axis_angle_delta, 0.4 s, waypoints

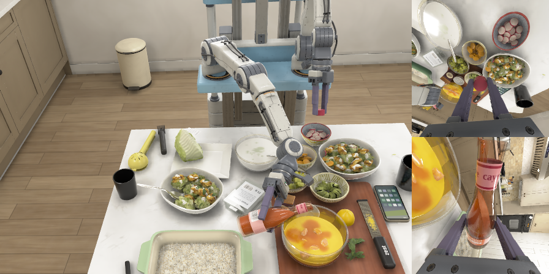R 1048 -41 153, 89 -35 -28, 16 -33 93, 62. L 627 169 226, 42 -2 -91, -51 83 -25, 30. Camera 1782 -124 1035, -78 -7 -62, -4 100 -6

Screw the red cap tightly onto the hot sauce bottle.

right position: 0.0 0.0 0.1; rotation: -0.77 -0.64 -0.01 0.2; gripper: 5.1
left position: 0.0 0.0 0.0; gripper: 2.5
